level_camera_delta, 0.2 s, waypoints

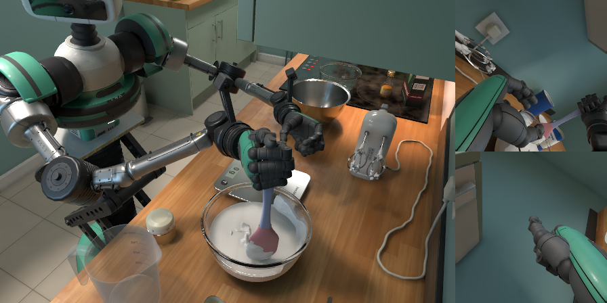R 119 297 382, 90 -22 -38, -42 -15 -90, 0, tips 54 100 78, 23 46 56, 5 45 53, -12 42 46, -29 41 44. L 147 436 608, -49 -10 -87, -87 0 49, 34, tips 15 -22 124, 23 -71 125, 6 -71 125, -10 -40 66, -21 -39 59. Base. Camera 632, 0 61 80, 100 0 0

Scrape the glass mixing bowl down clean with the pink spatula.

R500505475500496504500t500500500i501502500m500503500r500502499l499501500 L501500500500500500501t500500500i500501500m500500500r500500500l500500500 B500500499
